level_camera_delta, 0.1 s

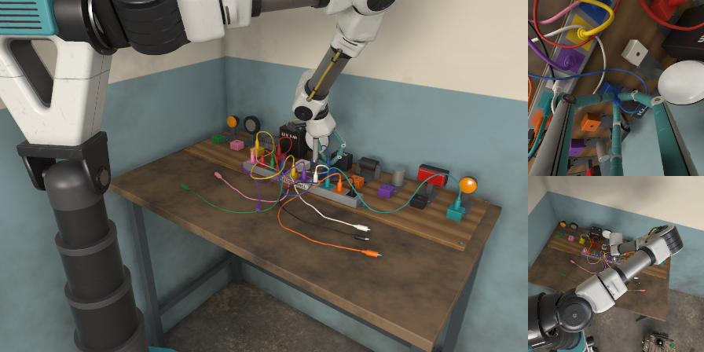R 193 546 1151, 24 91 34, 54 -42 73, 7, tips 0 -10 198, 7 6 198, -8 6 198. Base. Camera 608, -1 46 89, 100 1 0

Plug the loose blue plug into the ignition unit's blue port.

R501507499500500500519t500521492i471482485m528483485 B500500500
